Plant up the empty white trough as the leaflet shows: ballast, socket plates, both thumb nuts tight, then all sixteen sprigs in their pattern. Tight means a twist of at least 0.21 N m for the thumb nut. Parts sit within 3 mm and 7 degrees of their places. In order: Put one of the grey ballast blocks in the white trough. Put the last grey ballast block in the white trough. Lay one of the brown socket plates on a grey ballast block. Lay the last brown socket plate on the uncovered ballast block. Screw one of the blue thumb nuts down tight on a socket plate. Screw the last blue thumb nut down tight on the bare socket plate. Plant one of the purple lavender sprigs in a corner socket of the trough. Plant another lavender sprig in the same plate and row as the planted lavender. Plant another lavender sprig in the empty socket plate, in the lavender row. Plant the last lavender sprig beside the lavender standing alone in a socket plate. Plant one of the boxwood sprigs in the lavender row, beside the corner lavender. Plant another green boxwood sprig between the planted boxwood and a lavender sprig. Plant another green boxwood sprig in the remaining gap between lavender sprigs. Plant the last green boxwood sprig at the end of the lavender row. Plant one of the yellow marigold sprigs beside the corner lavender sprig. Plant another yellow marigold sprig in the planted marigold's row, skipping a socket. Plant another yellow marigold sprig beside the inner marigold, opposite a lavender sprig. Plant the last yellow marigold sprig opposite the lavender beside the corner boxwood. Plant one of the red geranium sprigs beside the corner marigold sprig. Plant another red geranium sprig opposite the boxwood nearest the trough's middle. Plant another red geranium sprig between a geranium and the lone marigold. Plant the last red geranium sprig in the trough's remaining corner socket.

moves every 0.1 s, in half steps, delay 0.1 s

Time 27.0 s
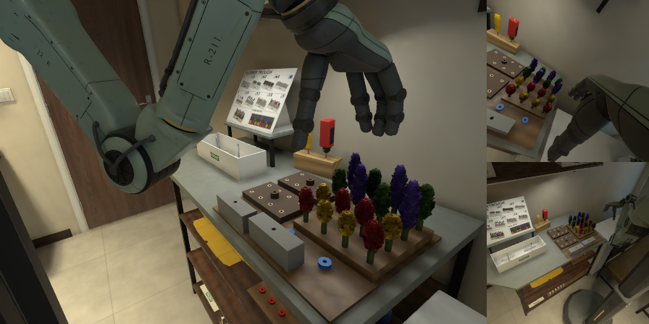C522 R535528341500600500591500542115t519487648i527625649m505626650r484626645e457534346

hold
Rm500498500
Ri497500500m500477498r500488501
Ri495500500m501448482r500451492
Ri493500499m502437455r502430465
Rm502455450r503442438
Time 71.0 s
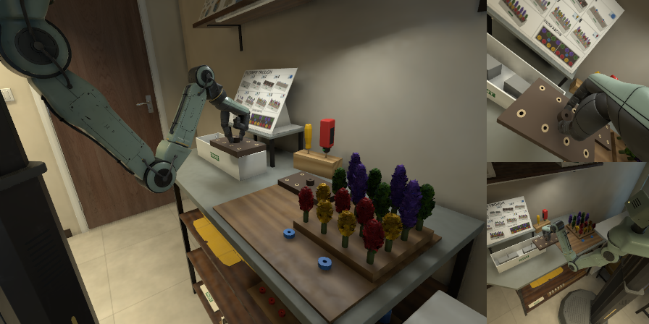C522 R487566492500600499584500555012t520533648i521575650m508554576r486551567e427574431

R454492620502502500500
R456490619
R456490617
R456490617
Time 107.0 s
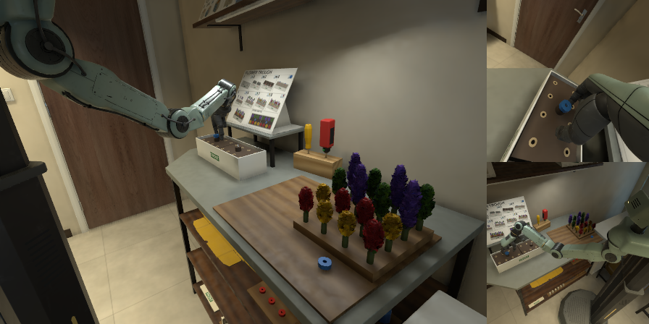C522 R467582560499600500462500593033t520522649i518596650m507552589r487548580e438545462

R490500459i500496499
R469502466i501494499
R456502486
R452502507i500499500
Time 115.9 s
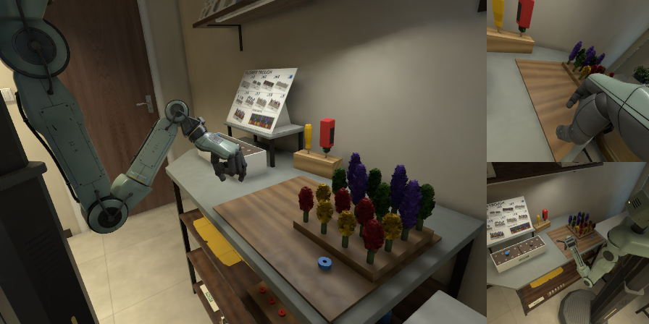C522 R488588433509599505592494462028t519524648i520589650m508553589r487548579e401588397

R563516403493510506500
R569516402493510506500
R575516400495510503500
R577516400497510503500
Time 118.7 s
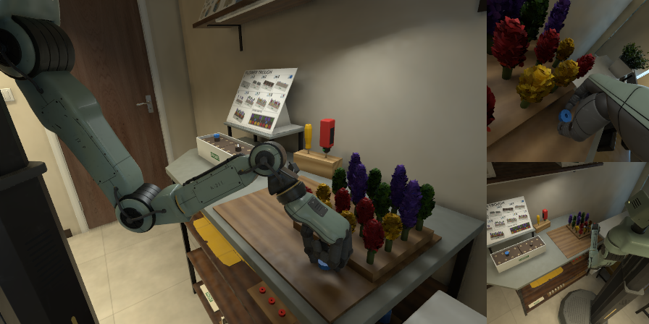C522 R539606360500600499581499442016t520532648i520581650m508553589r487548579e432580386

Rt500503500
Rt500504500i501496500
Rt500502499i500498499
Rt500507498i500493498m500500497r500500497
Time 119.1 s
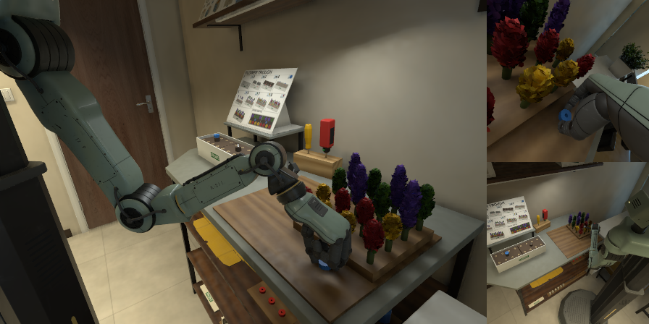C522 R539606360500600499581499442013t520534649i521578650m508553589r487548579e432580386

Rt501511497i501489497m500499496r500500496
hold
Rt501511497m500500496r500500497
Ri501489497m500500496r500500497
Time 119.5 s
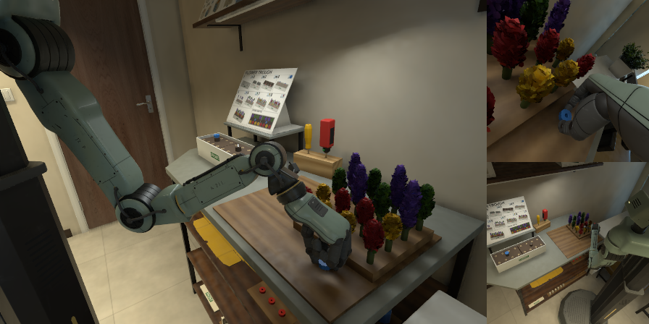C522 R539606360500600499581499442011t520535648i521577650m508552586r487548576e432580386

Rm500500496r500500497
R495486505500498500500i502489497m500500496r500501497
R487462515500492500500m500500496r500501497
R470448538500480500500
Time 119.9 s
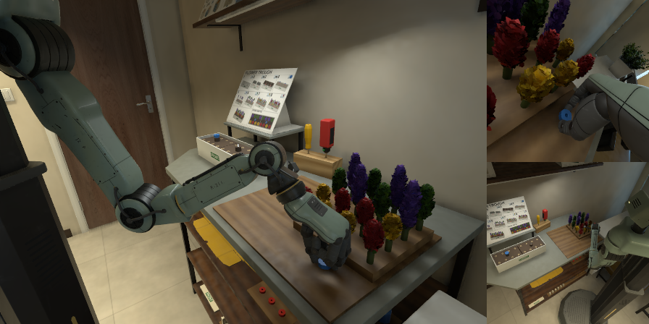C522 R538604361500600499582499443010t520535648i521577650m508552580r487549572e432580386

R446452568500466500500m500501497r500501497
R430462588500454500500
R424468598500450502500
R423474600500450502500m500501499r500502499
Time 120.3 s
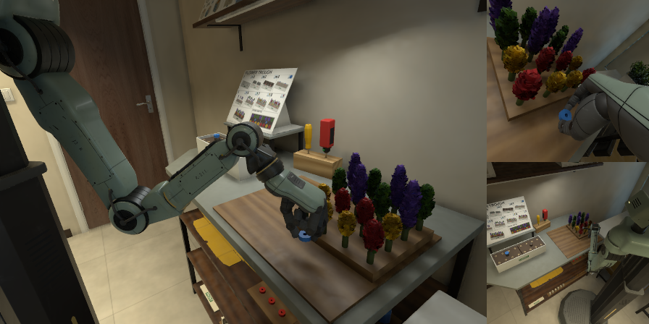C522 R526594377501600499595498468011t520535648i521577650m509553577r487550568e421584390

R423478600502448501500
R425478600503448503500
R427478601503448503500
R431478607502446501500
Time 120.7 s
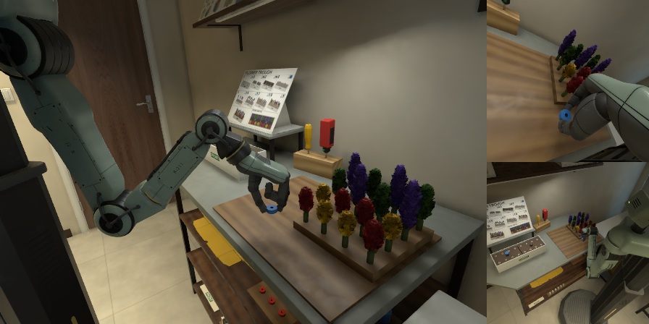C522 R509589400501600499600499507011t519535648i521577650m508554576r487552568e411587392

R435480610502446501500
R442478612503446503500
R449478615501446504500
R458478619500446502500
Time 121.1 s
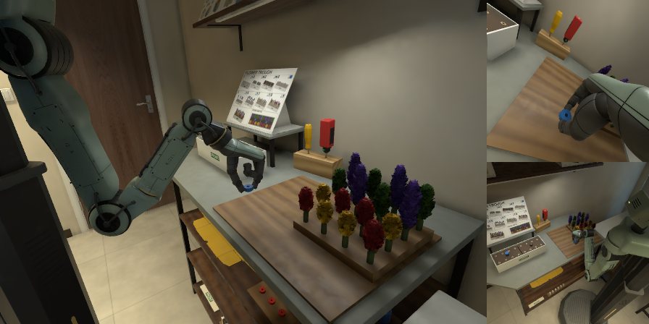C522 R497585421502600499591499542011t519535648i521577650m508554576r487552568e409587394

R465478623502444501500t502511498i501489497
R472478624503444503500
R478478624503446503500
R487478626504446501500
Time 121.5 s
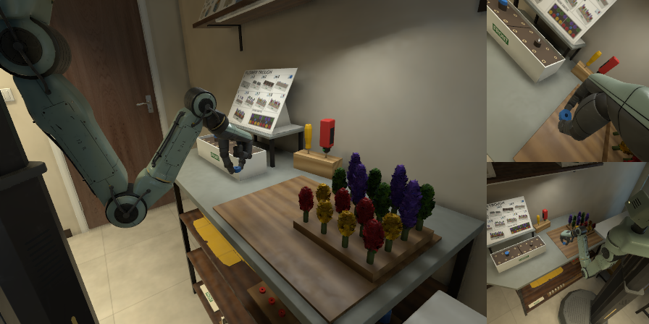C522 R488579451501600499562500579011t520535648i521577650m509554576r487552568e420584404

R493478629504446501500
R498476630502448501500
R502478629502450501500
R505480626502450501500
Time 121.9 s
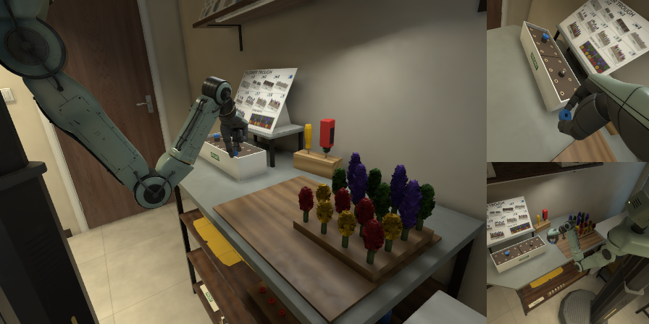C522 R487574480500600499526501597011t520535648i521577650m509554576r487552568e434576419

R505482624504450499500
R503486618504452499500
R503494608504456501500
R504502598504462501500
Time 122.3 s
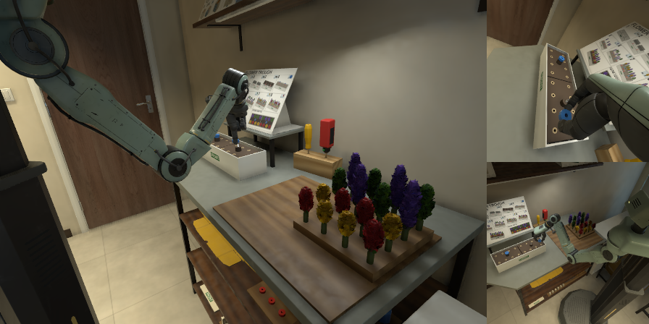C522 R487572503500600499492501600011t520535648i521577650m509554576r487552568e442566431

R504518569502474500500
R501532539502486500500
R500524516504494499500
hold
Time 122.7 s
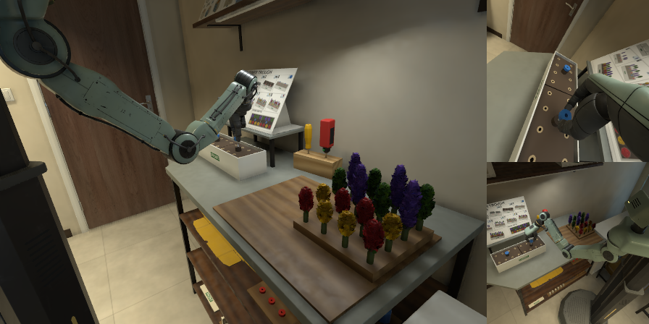C522 R488575519499600499471501596011t520535648i521577650m509554576r487552568e446558440

hold
hold
hold
hold
R502498501
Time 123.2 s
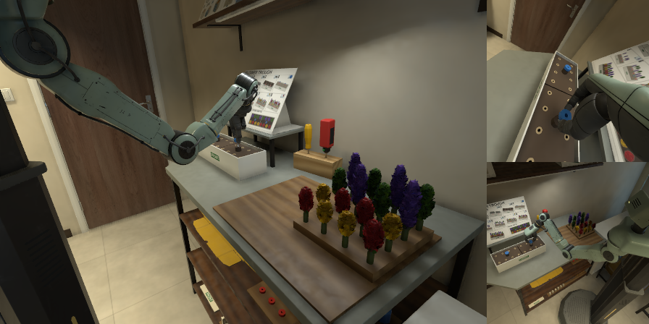C522 R488576520500600501471499596011t520535648i521577650m509554576r487552568e446559440

hold
hold
hold
R500506498
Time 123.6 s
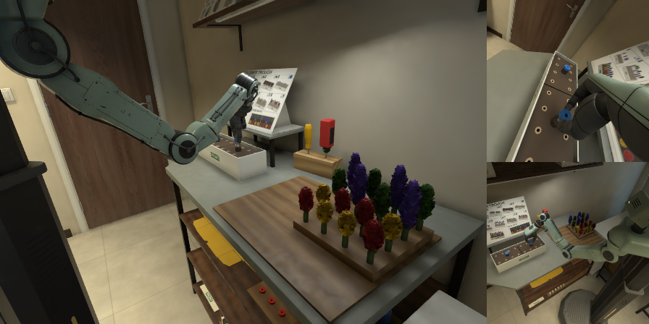C522 R488576520500600501471499596011t520535648i521577650m509554576r487552568e446558440

R499510496
R501510498
R500508500
R500512500
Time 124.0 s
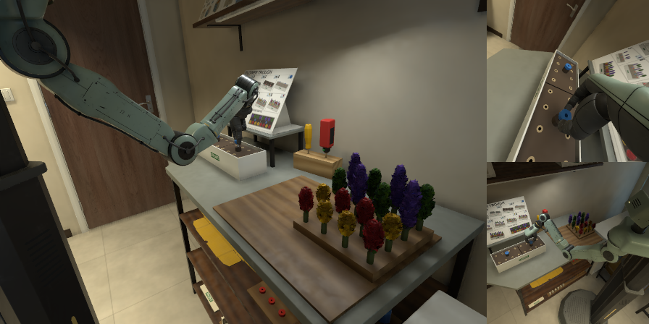C522 R488578519500600501471499596011t520535648i521577650m509554576r487552568e445559439

R500516500
R500512500
hold
hold
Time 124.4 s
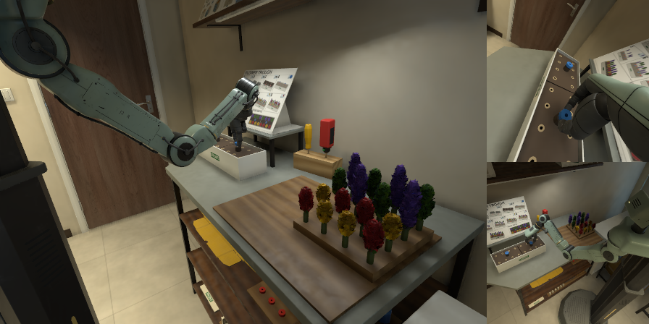C522 R488580519500600501471499596011t520535648i521577650m509554576r487552568e445560439

R500502500500538500500
R500502498500574500500
R498502499500582498500
R500502500500582498500
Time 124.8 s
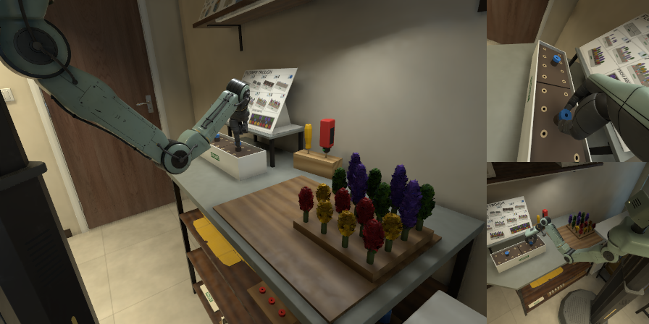C522 R488581519500600501514499599011t519535648i521577650m509554576r487552568e437567436

R500502500500582500500
R500502498500582500500
R498502499500582498500
R498502500498582499500
